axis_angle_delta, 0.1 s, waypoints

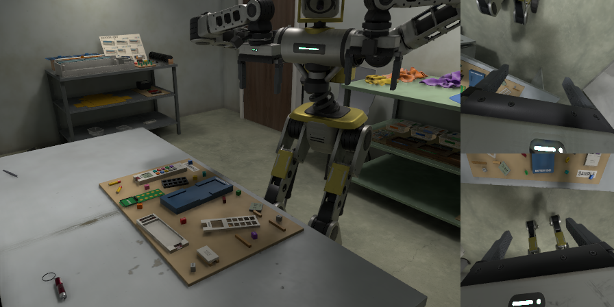R 402 -1 1015, 0 0 -100, 0 -100 0, 110. L 292 277 1038, 0 0 -100, 0 100 0, 110. Base. Camera 1299 608 1250, -72 -58 -38, -62 78 -2

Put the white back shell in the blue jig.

right position: 0.2 0.0 -0.1; rotation: 0.32 0.95 0.02 0.2
left position: 0.2 0.0 -0.1; rotation: 0.23 0.97 0.06 0.2
base: 1.3 0.0 -0.8
